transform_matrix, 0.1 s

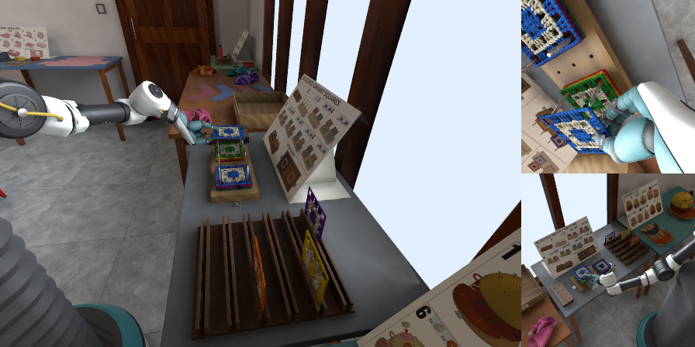R 641 -293 108, 79 -60 -14, -12 7 -99, 1, tips 15 38 124, 23 54 125, 6 54 125, -10 43 56, -22 42 51. Base. Camera -1 -700 445, 78 29 -56, 37 -93 3
matrix: -0.603 -0.115 0.790 0.641 -0.798 0.074 -0.598 -0.293 0.010 -0.991 -0.137 0.108; gripper: 0.001; thumb: 0.015 0.038 0.124; index: 0.023 0.054 0.125; middle: 0.006 0.054 0.125; ring: -0.010 0.043 0.056; little: -0.022 0.042 0.051
base: 0.000 0.000 0.000

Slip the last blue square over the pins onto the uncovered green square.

matrix: -0.596 -0.113 0.795 0.640 -0.802 0.039 -0.596 -0.294 0.036 -0.993 -0.113 0.104; gripper: 0.000; thumb: 0.015 0.051 0.119; index: 0.022 0.049 0.122; middle: 0.006 0.047 0.122; ring: -0.011 0.043 0.056
